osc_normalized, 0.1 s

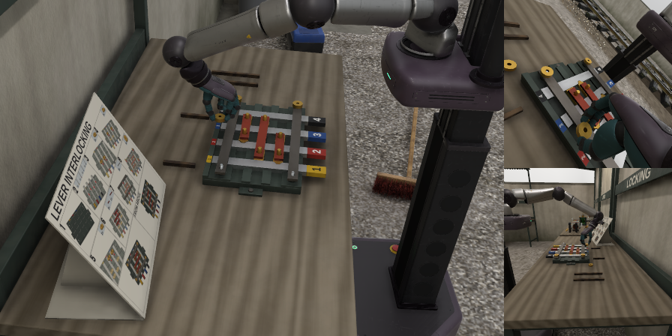R 578 34 88, 1 -1 -100, -95 -30 0, 21, tips 15 28 124, 24 64 125, 6 64 125, -10 42 56, -22 42 51. Base. Camera 512 1410 951, -2 -80 -60, -100 -2 5

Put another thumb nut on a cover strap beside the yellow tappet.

[-0.014, 0.155, -0.003, -0.001, 0.001, 0.269, 0.88, 0.000, 0.000, 0.000, 0.000, 0.000, 0.000, 0.000, 0.000, 0.000, 0.000, 0.000, 0.000, 0.000, 0.000, 0.000, 0.000, 0.000, 0.000]
